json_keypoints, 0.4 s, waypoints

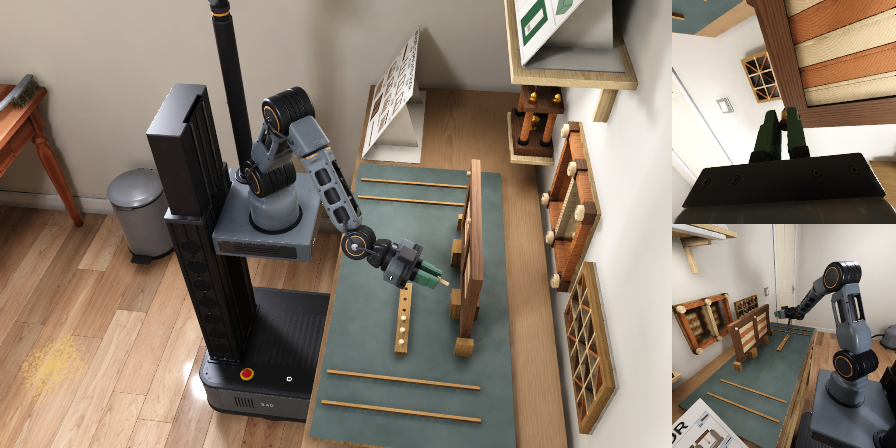R 517 -342 231, 93 -27 -24, 30 95 10, 11. Base. Camera 459 -1241 1322, -12 69 -72, 99 14 -3
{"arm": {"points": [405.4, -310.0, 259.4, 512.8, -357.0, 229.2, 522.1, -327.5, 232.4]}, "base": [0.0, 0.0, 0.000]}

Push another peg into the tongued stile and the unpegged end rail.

{"arm": {"points": [423.4, -347.8, 255.1, 543.0, -364.1, 253.1, 543.7, -337.9, 253.3]}}
